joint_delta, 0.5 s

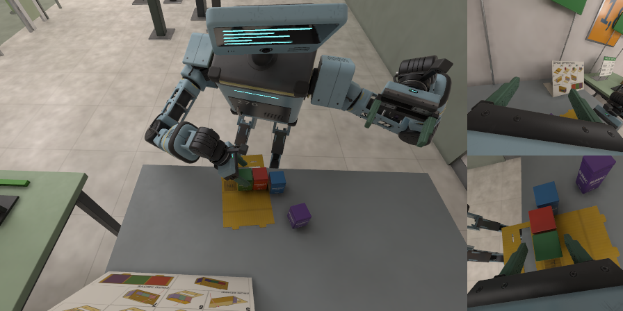R joints 96 16 -52 104 -91 95 -32, 440 32 78, -21 52 -83, 93 37 0, 73. L joints 53 71 40 139 -99 75 30, 417 367 367, 95 -26 -16, -26 -96 0, 98. Torso joints 330. Base. Camera 861 142 747, -57 -20 -79, -31 95 -2

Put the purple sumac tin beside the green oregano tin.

R489651564613606526494500 L400329595452583632218491 B500500500
